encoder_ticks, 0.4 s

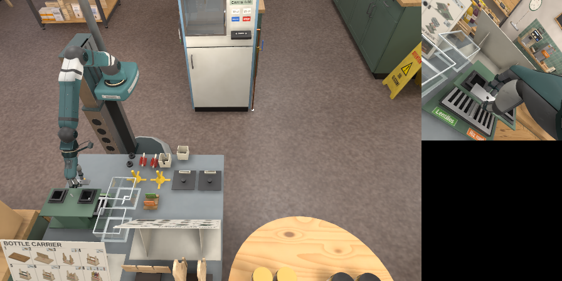R joints 88 42 87 13 -1, 98 -669 969, -1 -1 -100, 5 -100 1, 21, tips 15 26 125, 24 62 125, 6 63 125. Torso joints 664. Base. Camera 852 -1279 2067, -12 63 -76, 99 12 -5
3049,2531,3039,2192,2035,21,15,26,125,24,62,125,6,63,125,664,0,0,2048

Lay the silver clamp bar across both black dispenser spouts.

3061,2612,2857,2296,2033,7,16,39,122,23,56,123,6,58,123,664,0,0,2048
